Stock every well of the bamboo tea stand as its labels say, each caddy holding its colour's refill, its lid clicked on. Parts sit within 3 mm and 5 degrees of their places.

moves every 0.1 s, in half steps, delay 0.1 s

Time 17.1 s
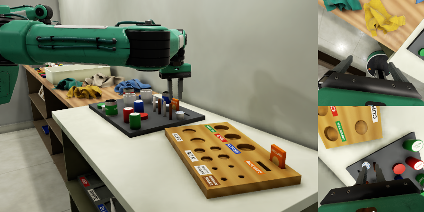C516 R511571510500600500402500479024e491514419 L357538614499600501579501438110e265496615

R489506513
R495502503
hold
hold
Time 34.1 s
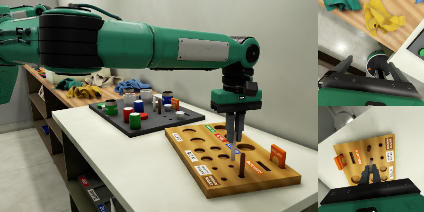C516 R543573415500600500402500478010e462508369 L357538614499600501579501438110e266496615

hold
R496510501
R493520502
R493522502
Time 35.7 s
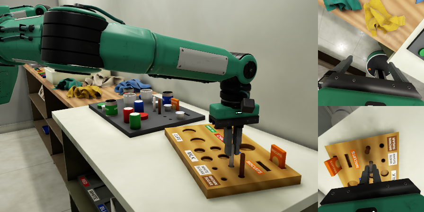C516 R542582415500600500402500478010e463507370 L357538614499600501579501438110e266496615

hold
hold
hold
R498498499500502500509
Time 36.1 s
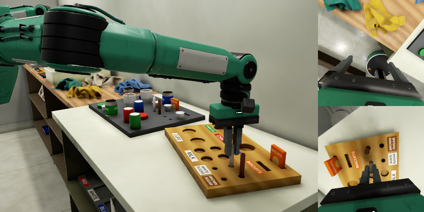C516 R542582415500600500402500478010e463507370 L357538614499600501579501438110e266496615

hold
hold
hold
R496490499
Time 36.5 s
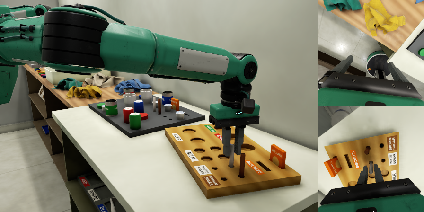C516 R542583415500600500402500479019e463507370 L357538614499600501579501438110e266496615

R496476499
R495462503
R493452510
R486454531
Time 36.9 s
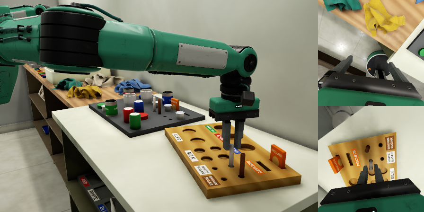C516 R542577415500600500402500479019e462507369 L357538614499600501579501438110e266496615

R474464561e508508507
R465476585e515510513
R462484595e522508522
R460490599500500500506
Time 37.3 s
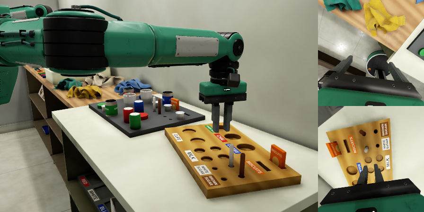C516 R537571429500600500402500479019e463508371 L357538614499600501579501438110e266496615

R460496601
R460496601
R458496598
R458498598
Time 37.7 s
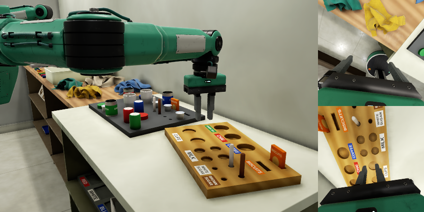C516 R529570450500600500402500479025e469509377 L357538614499600501579501438110e266496615

R460498601
R460498601
R460498601
R460498599
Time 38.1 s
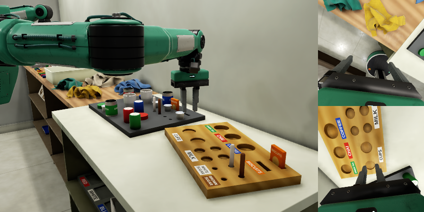C516 R520570472500600500402500479025e477511387 L357538614499600501579501438110e266496615

R460496599e541506570
R458496600e537504575
R458496600e535506580
R458500598e534506586
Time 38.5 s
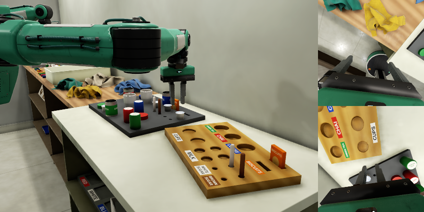C516 R512570493500600500402500479025e485512402 L357538614499600501579501438110e266496615

R460498599
R460498599
R460500599
R462502595
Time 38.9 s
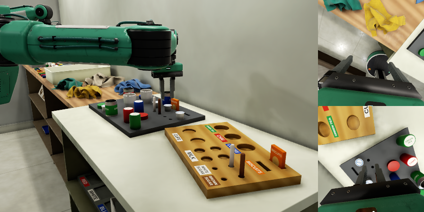C516 R504570515500600500402500479025e491514420 L357538614499600501579501438110e265496615

R463502589
R471506571
R482512543
R490512518
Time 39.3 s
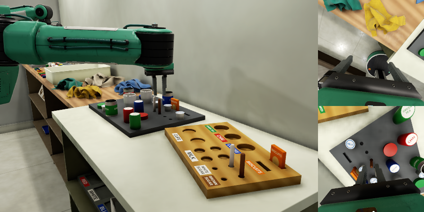C516 R497572532500600500402500479025e494516437 L357538614499600500579501438110e265496615

hold
R498500499
hold
hold
hold
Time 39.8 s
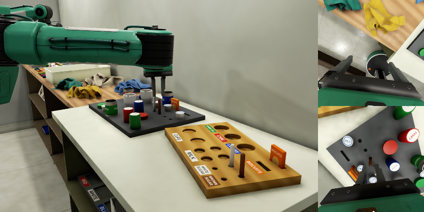C516 R496573533500600500402500479025e494517440 L357538614500600501579501438110e265496615

hold
R501498496
hold
hold
R499498497
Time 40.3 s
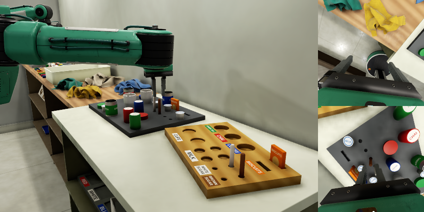C516 R497573533500600500402500479025e494517440 L357538614499600500579501438110e265496615

hold
R499500497
R499508497
R501520498
R501538498
R500550500
